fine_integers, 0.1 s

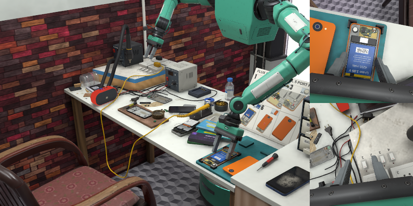R 465 -373 188, 50 4 -86, 8 -100 -1, 45. L 585 543 32, 42 9 -90, 21 -98 0, 64. Base. Camera 1414 1669 872, -39 -83 -40, -89 45 -4
46545,-37278,18779,-30076,-1135,-8088,4547,58508,54345,3155,-30035,-3180,-6769,6418,0,0,0

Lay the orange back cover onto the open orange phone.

46528,-37273,18792,-30066,-1131,-8087,4547,58488,55123,4617,-30093,-3119,-6572,7019,-8,-4,-2
